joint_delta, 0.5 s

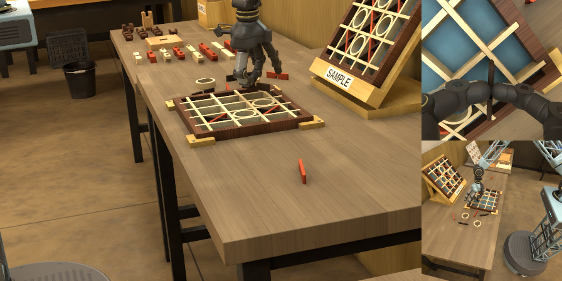R joints 42 57 38 102 -44 37 -23, 714 -134 63, 3 11 -99, 74 66 10, 0, tips 0 -13 158, 30 109 169, 0 10 160, -30 108 169. Torso joints 624. Camera 141 -1736 508, 25 91 -34, 95 -30 -9

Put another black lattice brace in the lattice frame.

R500503491505499488511500t500503498i500500500m500495497r500500500
